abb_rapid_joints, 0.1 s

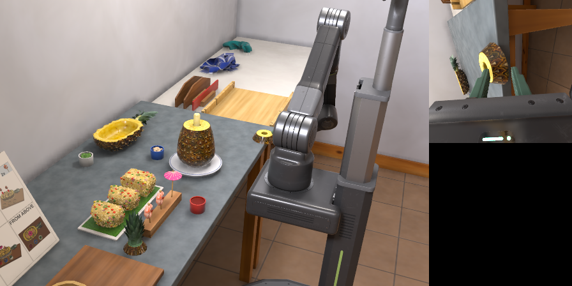R joints 95 57 99 71 62 -62, 192 -380 872, 84 -1 -55, -55 1 -84, 37. Torso joints 513. Base. Camera -180 1444 1807, 29 -83 -47, -93 -35 4
MoveAbsJ [95.0,57.0,98.7,71.2,61.6,-62.4], vmax, fine, tool0;
g_MoveTo 37.5;
Set_torso [513.5];
Set_base [0.0,0.0,0.0];

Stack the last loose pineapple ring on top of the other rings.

MoveAbsJ [99.0,65.0,95.3,75.2,74.3,-69.5], vmax, fine, tool0;
Set_base [-0.2,-0.2,0.0];
